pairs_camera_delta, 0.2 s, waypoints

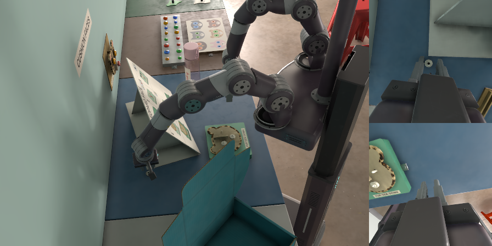R 207 -119 1715, 7 71 70, -3 -70 71, 20. L -153 178 1524, -1 41 91, 98 -17 9, 33. Base. Camera 1229, -6 -71 -70

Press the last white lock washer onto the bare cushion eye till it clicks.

R: position x=-1 y=+0 z=+0 | L: position x=-1 y=-2 z=+0 rotation rx=+0.1 ry=+0.2 rz=-0.1 | base forward=+0 left=+0 turn_left=+0.0
